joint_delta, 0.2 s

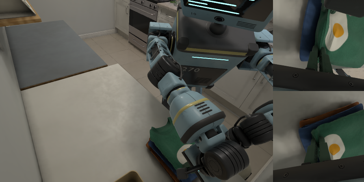R joints 129 2 -121 37 -57 100 83, 612 -133 76, -33 -12 -94, -74 -59 33, 7. L joints 116 10 -85 71 -78 76 -169, 552 -57 76, -12 -38 -92, -73 -59 34, 6. Torso joints 366. Base. Camera 883 -326 626, -76 -1 -65, -6 100 6

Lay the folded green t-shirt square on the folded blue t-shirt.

R488480499456497510482499 L498499501488501502489499 B500500500
